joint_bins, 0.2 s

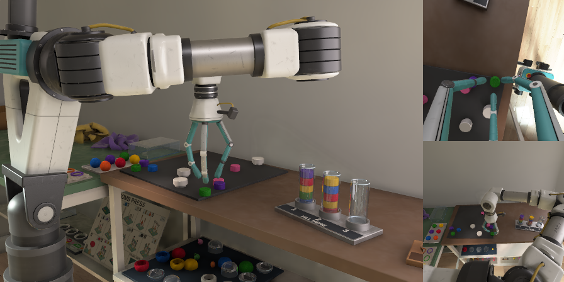R joints 101 42 -97 118 -89 86 94, 419 -87 61, 1 0 -100, -95 31 -1, 41, tips 0 -27 199, 23 14 200, -24 14 200. Torso joints 270. Base. Camera -293 -916 388, 64 73 -21, 75 -66 0

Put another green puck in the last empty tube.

126 127 127 127 126 127 129 60 128 128 128 128 128 128 128 128 128 128 128 128 128
